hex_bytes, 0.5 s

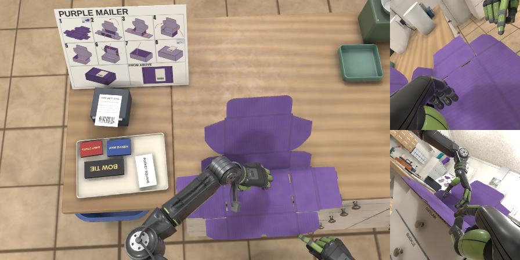R 374 1398 159, -48 74 47, -52 -67 53, 0, tips 32 78 94, 29 110 121, 5 40 64, -10 38 59, -22 37 54. L 190 1346 335, 1 100 0, -99 1 -15, 58, tips 15 -11 124, 21 -83 125, 4 -85 125, -13 -85 122, -28 -87 109. Base. Camera 2286, 0 93 37, 100 0 0

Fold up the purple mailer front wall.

B337F2A1371D6159F1FFF80080080080080080080080080080080080080080080080A8158F38008008005F8800800800800800800800800800800800800800800800800800800
